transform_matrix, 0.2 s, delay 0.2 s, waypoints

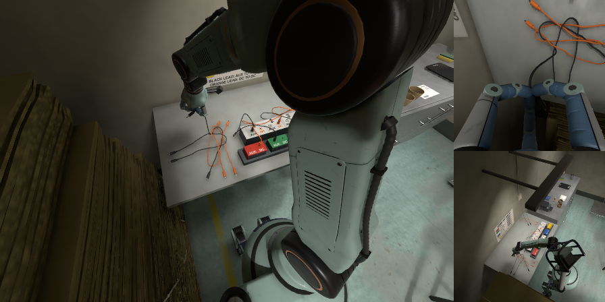R 540 161 1060, 36 4 -93, -80 53 -29, 0, tips 0 -2 132, 10 7 132, -8 5 132. Base. Camera 39 189 1503, 51 -17 -85, -31 -95 0
matrix: -0.481 -0.799 0.360 0.540 -0.848 0.529 0.041 0.161 -0.223 -0.286 -0.932 1.060; gripper: 0.000; thumb: 0.000 -0.002 0.132; index: 0.010 0.007 0.132; middle: -0.008 0.005 0.132
base: 0.000 0.000 0.000

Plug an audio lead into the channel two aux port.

matrix: -0.514 -0.666 0.541 0.596 -0.778 0.627 0.033 0.141 -0.362 -0.404 -0.840 1.137; thumb: 0.000 0.007 0.125; index: -0.001 0.000 0.123; middle: 0.004 -0.002 0.122
base: 0.000 0.001 0.000
